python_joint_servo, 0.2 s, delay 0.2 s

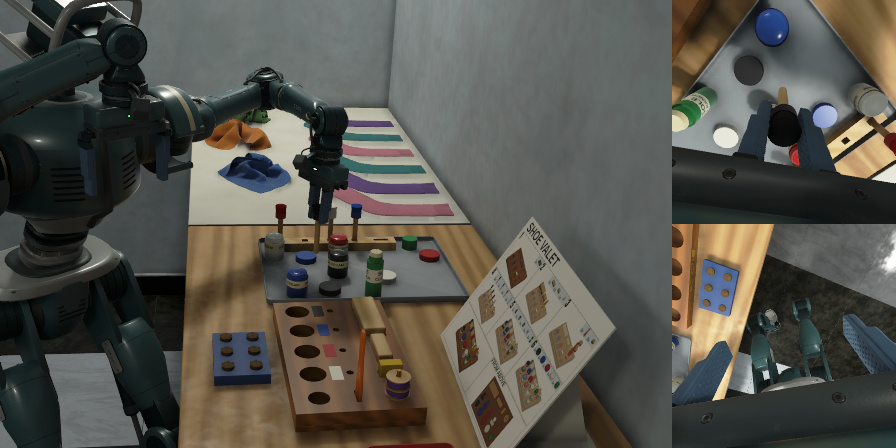R joints 123 30 -83 91 -59 112 -105, 397 -117 399, 0 0 -100, -10 -100 0, 110. L joints 66 103 -62 122 -79 90 -77, 290 430 161, -2 -8 -100, -99 13 0, 25. Torso joints 358. Base. Camera 1449 -822 859, -61 69 -39, 73 68 5
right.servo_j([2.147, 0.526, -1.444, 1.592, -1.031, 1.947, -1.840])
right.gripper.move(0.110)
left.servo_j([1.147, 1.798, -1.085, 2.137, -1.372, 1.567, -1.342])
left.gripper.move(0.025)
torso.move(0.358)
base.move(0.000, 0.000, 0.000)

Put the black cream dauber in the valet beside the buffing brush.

left.servo_j([1.150, 1.416, -1.006, 2.017, -1.486, 1.707, -1.240])
left.gripper.move(0.000)
